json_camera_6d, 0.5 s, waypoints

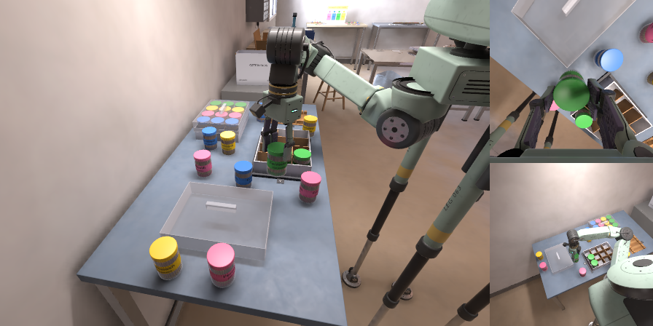R 88 -37 624, 2 82 57, -57 -46 68, 54. Base. Camera 506, -1 -82 -58
{"arm": {"position": [0.088, -0.037, 0.624], "rotation": [-0.820, 0.339, -0.461, -0.572, -0.462, 0.678], "gripper": 0.054}, "base": [0.000, 0.000, 0.000]}

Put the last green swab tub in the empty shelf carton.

{"arm": {"position": [0.063, -0.117, 0.741], "rotation": [-0.821, 0.341, -0.458, -0.570, -0.467, 0.676], "gripper": 0.052}, "base": [0.000, 0.000, 0.000]}
